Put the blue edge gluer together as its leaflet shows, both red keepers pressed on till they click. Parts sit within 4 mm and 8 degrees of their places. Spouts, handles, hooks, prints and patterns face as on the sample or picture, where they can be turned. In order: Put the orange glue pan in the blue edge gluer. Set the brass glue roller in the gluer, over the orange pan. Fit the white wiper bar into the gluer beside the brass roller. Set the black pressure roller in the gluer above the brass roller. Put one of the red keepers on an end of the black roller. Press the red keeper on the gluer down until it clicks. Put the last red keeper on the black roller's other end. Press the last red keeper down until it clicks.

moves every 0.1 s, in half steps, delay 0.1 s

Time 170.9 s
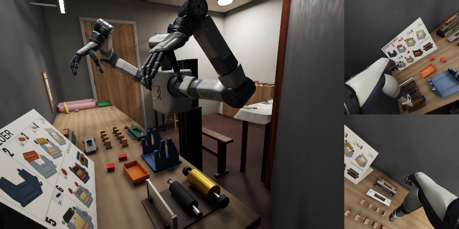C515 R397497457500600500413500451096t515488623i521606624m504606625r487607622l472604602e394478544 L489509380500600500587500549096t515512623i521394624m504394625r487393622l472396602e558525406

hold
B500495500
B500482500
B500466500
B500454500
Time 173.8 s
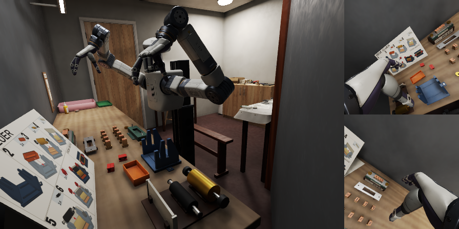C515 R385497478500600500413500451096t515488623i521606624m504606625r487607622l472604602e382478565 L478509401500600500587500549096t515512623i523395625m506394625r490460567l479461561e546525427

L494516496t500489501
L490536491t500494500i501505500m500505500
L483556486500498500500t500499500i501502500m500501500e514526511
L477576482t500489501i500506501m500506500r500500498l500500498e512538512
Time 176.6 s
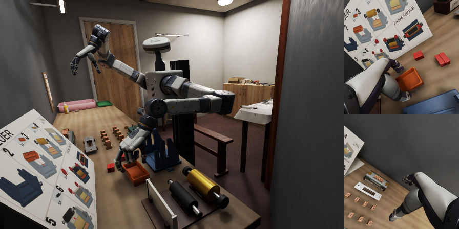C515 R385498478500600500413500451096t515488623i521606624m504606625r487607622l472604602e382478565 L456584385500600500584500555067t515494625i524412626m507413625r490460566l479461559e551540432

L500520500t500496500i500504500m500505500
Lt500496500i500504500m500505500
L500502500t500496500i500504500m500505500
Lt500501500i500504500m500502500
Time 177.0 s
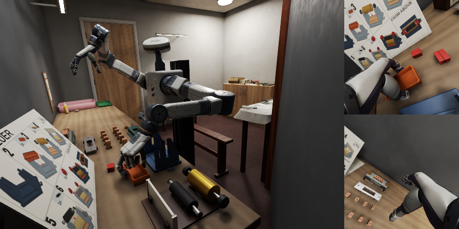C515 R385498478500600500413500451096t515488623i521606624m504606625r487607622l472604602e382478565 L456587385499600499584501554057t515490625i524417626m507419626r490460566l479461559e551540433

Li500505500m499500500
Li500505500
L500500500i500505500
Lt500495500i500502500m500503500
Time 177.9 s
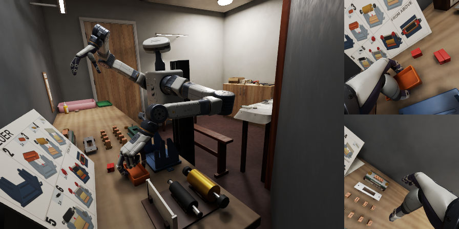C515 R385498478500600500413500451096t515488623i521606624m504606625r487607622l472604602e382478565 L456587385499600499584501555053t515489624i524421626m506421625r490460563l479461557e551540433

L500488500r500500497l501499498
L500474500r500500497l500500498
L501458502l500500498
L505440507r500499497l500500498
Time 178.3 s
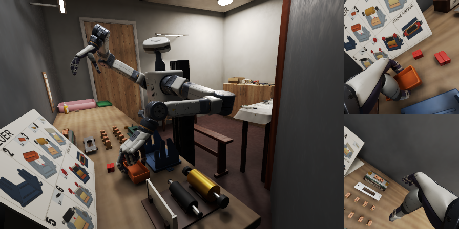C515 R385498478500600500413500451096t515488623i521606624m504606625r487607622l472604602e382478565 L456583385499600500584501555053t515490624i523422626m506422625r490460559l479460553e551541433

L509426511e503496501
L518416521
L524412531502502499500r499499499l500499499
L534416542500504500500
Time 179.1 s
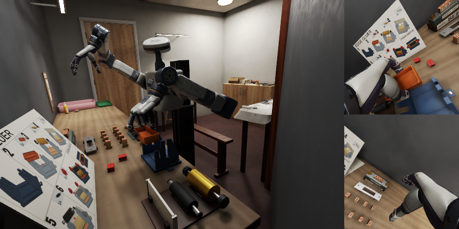C515 R385498478500600500413500451096t515488623i521606624m504606625r487607622l472604602e382478565 L467555399499600499585502552053t515490624i523422626m506422625r490458556l478459551e554546437

L546502556502504499500e524536540
L532512538502504499500e519528533
L517510519
L506508508
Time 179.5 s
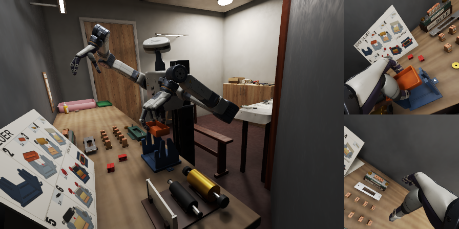C515 R385497478500600500413500451096t515488623i521606624m504606625r487607622l472604602e382478565 L476555409499600499587502550053t515490624i523422626m506422625r490458556l478458551e559555446

hold
hold
hold
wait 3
L500506500
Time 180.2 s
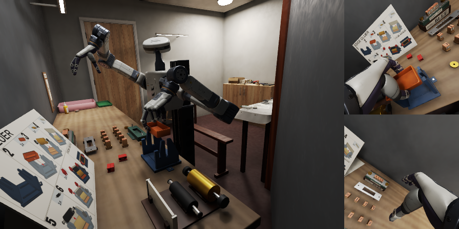C515 R385498478500600500413500451096t515488623i521606624m504606625r487607622l472604602e382478565 L476555410499600499587501549053t515490624i523422626m506422625r490458556l478458551e560555446

L502516499499500498500
L502534499500500496500
L500550500503500492500
L500564500506500493500
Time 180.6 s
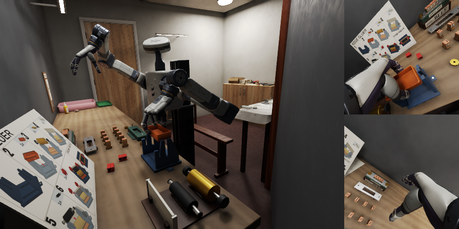C515 R385497478500600500413500451096t515488623i521606624m504606625r487607622l472604602e382478565 L476562410502600500587498549053t515490624i523422626m506422625r490458556l478458551e561556448

L500574500504500494500
L500578500503500492500
L500574500503500492500e512502517
L500560500503500492500e508496508
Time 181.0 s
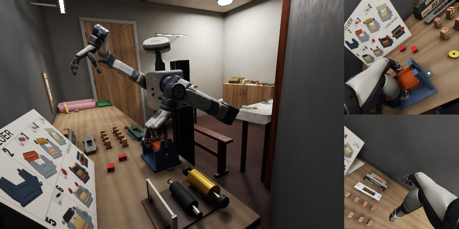C515 R385497478500600500413500451096t515488623i521606624m504606625r487607622l472604602e382478565 L476575410507600503587493549053t515490624i523422626m506422625r490458556l478458551e562559451

L500544500504500494500e505496502
L497524497
L494510496499500503500
L495504498495500509500
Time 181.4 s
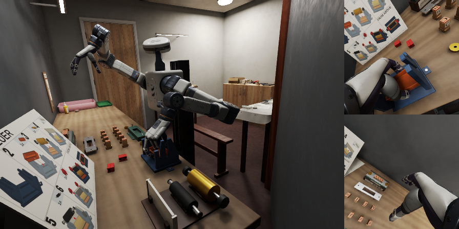C515 R385498478500600500413500451096t515488623i521606624m504606625r487607622l472604602e382478565 L476583409509599505587490549053t515490624i523422626m506422625r490458556l478458551e563558452

L501506502493500514500
L503506503491500515500
L505504502491500510500
L503504501496500506500
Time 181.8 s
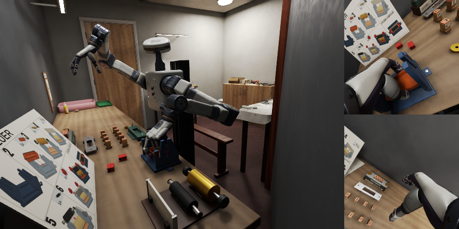C515 R385497478500600500413500451096t515488623i521606624m504606625r487607622l472604602e382478565 L476584410501600500587499549052t515490624i523422626m506422625r490458556l478458551e564562457

hold
hold
L500500500t501485499i500507499m500507499r500499500
L500496500t500495500i500502500m500502500r500499500
Lt500501500i500499500m500499500r500501500
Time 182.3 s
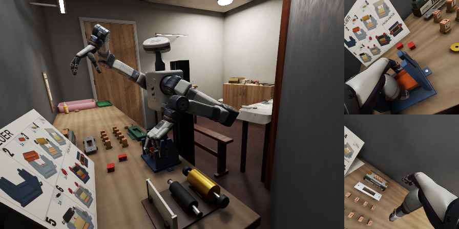C515 R385497478500600500413500451096t515488623i521606624m504606625r487607622l472604602e382478565 L476584410499600499587501549053t515490624i524422626m506422626r490458556l478458551e565564459

Lt500503500i500497500m500497500r500501500
Lt500505500i500495500m500495500
Lt500508500i500489500m500490500r500501504l500501503
Lt500504500i500491500
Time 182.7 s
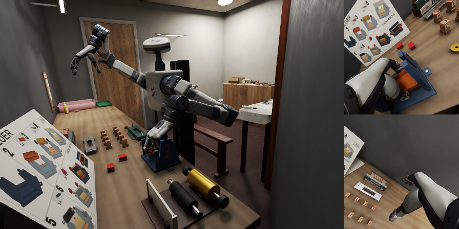C515 R385497478500600500413500451096t515488623i521606624m504606625r487607622l472604602e382478565 L476584410499600499587501549060t515493625i524419626m506418626r490458556l478458551e565563459

Lt500499500i500496500m500496500r500501507l501502506
L500498500t500498500i500499500m500498500l500501503
L500492500r500500504l500500502
L500474500r500500502l500500502
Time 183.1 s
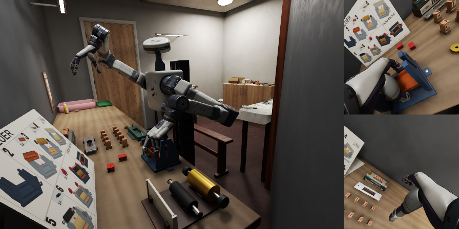C515 R385497478500600500413500451096t515488623i521606624m504606625r487607622l472604602e382478565 L476584410499600499587501549070t515496625i524411626m506411626r490460563l478460556e565563459

L500452500r500500502
L499426498
L501408497l501500501
L510408487l501500501
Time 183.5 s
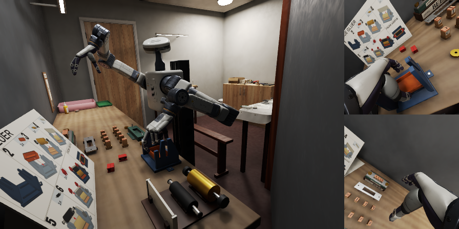C515 R385497478500600500413500451096t515488623i521606624m504606625r487607622l472604602e382478565 L476575409499600499587501549071t515496625i524410626m506410626r490460566l478461558e564561455

L520422471
L536448447l500500501e492476477
L551474427e497482488
L562498412e500492496
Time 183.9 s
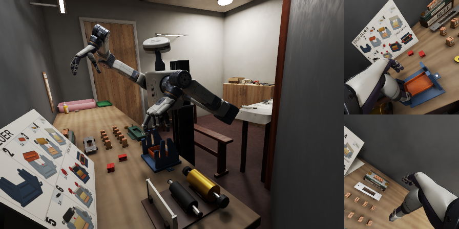C515 R385497478500600500413500451096t515488623i521606624m504606625r487607622l472604602e382478565 L480559404499600499587501549071t515496625i524410626m506410626r490460566l479461559e561557448

L565514408e498496496
L566526406501500497500
L567534408
L563540409
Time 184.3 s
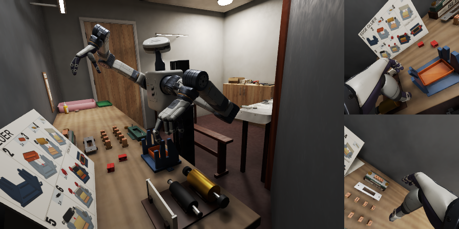C515 R385497478500600500413500451096t515488623i521606624m504606625r487607622l472604602e382478565 L495561383500600500587500549071t515496625i524410626m506410626r490460566l479461559e560555446

L563544409
L559540415
L554536424e489482479
L542528440e492480482
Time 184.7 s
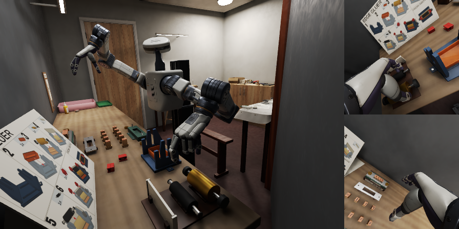C515 R385498478500600500413500451096t515488623i521606624m504606625r487607622l472604602e382478565 L507570365500600500587500549071t515496625i524410626m506410626r490460566l479461559e558552443

L527518462
L514510481
hold
hold
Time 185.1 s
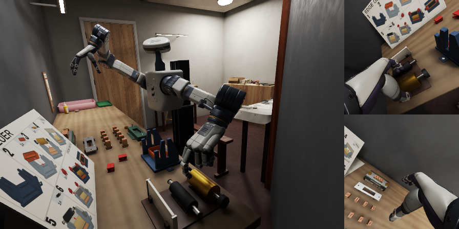C515 R385498478500600500413500451096t515488623i521606624m504606625r487607622l472604602e382478565 L512573358500600500587500549071t515496625i524410626m506410626r490460566l479461559e557551441

L500502500i500498500m500501500
L500516500500502500500t500496500i500502500m500505500
L499532498
L497542499t500496500m500505500
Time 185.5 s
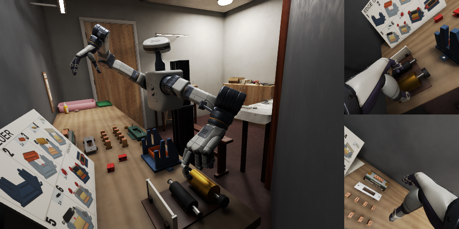C515 R385497478500600500413500451096t515488623i521606624m504606625r487607622l472604602e382478565 L512575358500600500587500548067t515494625i524411626m506413626r490460566l479461559e557551441

L497544499t500496500i500502500m500505500
L498536501t500496500i500502500m500505500
L501524502t500496500i500503500m500506500
Lt500496500m500506500
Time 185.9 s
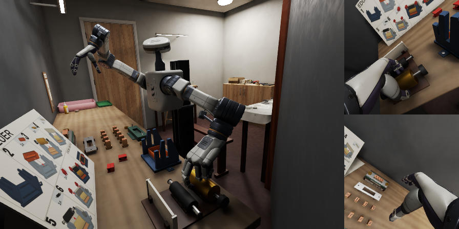C515 R385497478500600500413500451096t515488623i521606624m504606625r487607622l472604602e382478565 L512583358500600500588500548057t515489625i524414626m506420626r490460566l479461559e557554442

L500504500t500496500i500502500m500506500
Lt500496500i500503500m500506500
Lt500496500m500501500
Lt500501500i500503499m500500499
Li500504500
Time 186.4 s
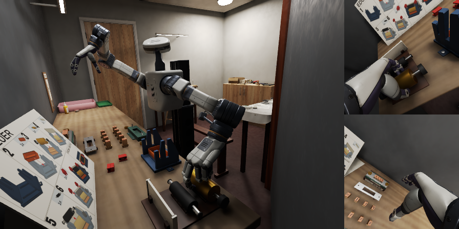C515 R385498478500600500413500451096t515488623i521606624m504606625r487607622l472604602e382478565 L512584358500600500588500548050t515486625i524418626m506424626r490460566l479461559e557554443

Li500505500
Li500505500
Li500505500
Li500506500
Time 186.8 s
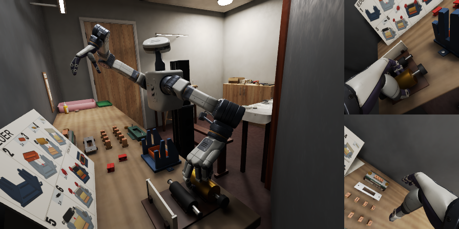C515 R385498478500600500413500451096t515488623i521606624m504606625r487607622l472604602e382478565 L512584358500600500588500548049t515488625i524423626m506424625r490460566l479461559e557554443

Lt500499500i500501500
Lt501486498i499506498m500506498r500500499l500500499
Lt502473494i499513497m500513496r500500497l500500497
Lt503464490i498518496m500517495l501500497
Li498518496r500500497
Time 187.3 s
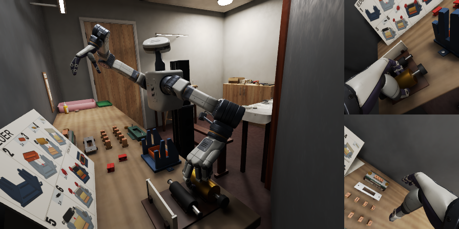C515 R385498478500600500413500451096t515488623i521606624m504606625r487607622l472604602e382478565 L512584358500600500587500548044t515484624i524425625m506425625r490460564l478461557e557554443

L500494500t502465490i498520495m499518494r500500497l501499498
L500488500l500500498
L500474500r500500497l500500498
L498456501l500500498
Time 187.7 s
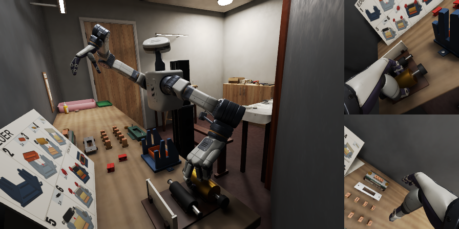C515 R385498478500600500413500451096t515488623i521606624m504606625r487607622l472604602e382478565 L512583358500600500587500548043t515484624i524426625m506426625r490460561l479460555e557554442

L494440507r500499497l500499498
L486426519e504478494
L478422534
L467420549r499499498l500499498
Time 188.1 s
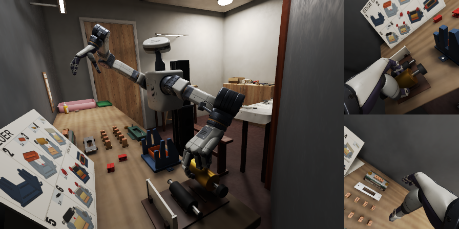C515 R385498478500600500413500451096t515488623i521606624m504606625r487607622l472604602e382478565 L510571360500600500587500548043t515484624i524426625m506426625r490459558l479459553e557550441

L457424562
L451428572
L446436580
L442450587e505502507
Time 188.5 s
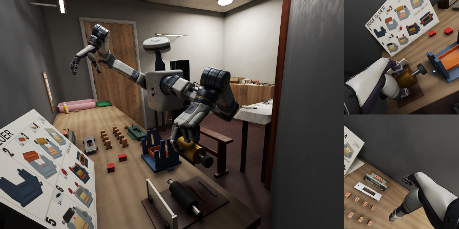C515 R385498478500600500413500451096t515488623i521606624m504606625r487607622l472604602e382478565 L501556373500600499587500548043t515484624i524426625m506426625r490458556l478458551e558551442

L439466590500500500500e508502509
L437480591
L436492593
L436500593
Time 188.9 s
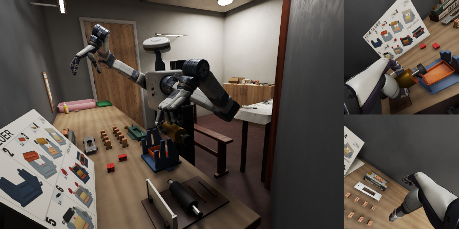C515 R385498478500600500413500451096t515488623i521606624m504606625r487607622l472604602e382478565 L491551389501600499587500549043t515484624i524426625m506426625r490458556l478458551e559552444

L441508585
L452514569e504500505
L467516549
L482514528
